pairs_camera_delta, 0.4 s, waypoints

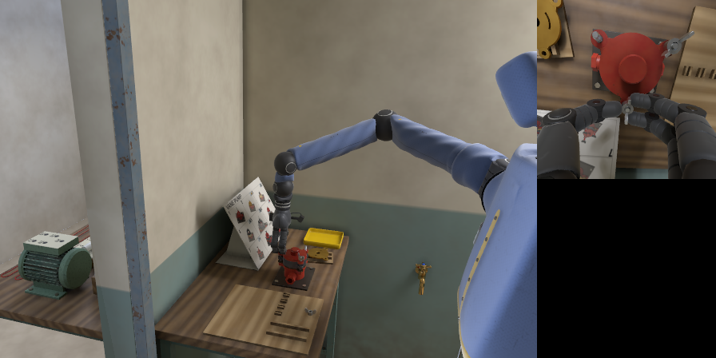R 49 283 1674, -3 97 26, -23 25 -94, 7, tips 0 -18 158, 15 13 160, -15 12 160. Base. Camera 882, 1 -95 -30

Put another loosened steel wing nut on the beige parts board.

position x=+0 y=-21 z=-7 rotation rx=-0.1 ry=-4.0 rz=-1.2 grip=-7 thumb thumb_x=+0 thumb_y=+2 thumb_z=-1 index index_x=+0 index_y=-3 index_z=-1 middle middle_x=+0 middle_y=-1 middle_z=-1 | base forward=+0 left=+0 turn_left=+0.0
